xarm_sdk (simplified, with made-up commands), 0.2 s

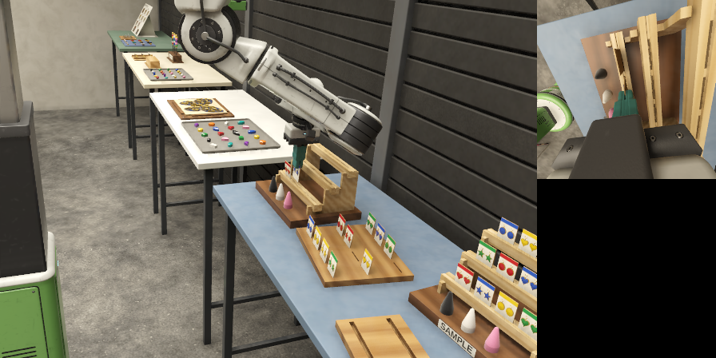R 677 272 126, -1 12 -99, 100 -1 -1, 1. Base. Camera 50 -1043 671, 35 86 -38, 93 -36 5
arm.set_servo_cartesian([677.3, 272.5, 125.6, -179.6, -6.8, 89.4])
arm.set_gripper_position(7)
base.move(0.0, 0.0, 0.0)

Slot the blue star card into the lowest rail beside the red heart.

arm.set_servo_cartesian([676.8, 271.6, 123.2, -179.9, -7.0, 89.7])
arm.set_gripper_position(0)
base.move(0.1, 0.0, 0.0)
